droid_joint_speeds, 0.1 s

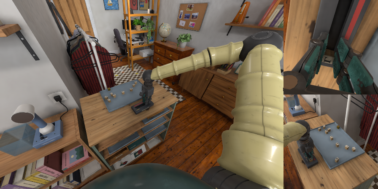R joints 123 44 46 117 -79 -60 -48, 666 -205 54, 5 2 -100, 94 34 5, 21. Torso joints 615. Camera 132 -22 612, 73 -20 -66, -26 -97 0

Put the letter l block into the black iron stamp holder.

[-0.07, -0.03, 0.03, -0.09, 0.08, -0.08, -0.08, 1.00, 0.005]
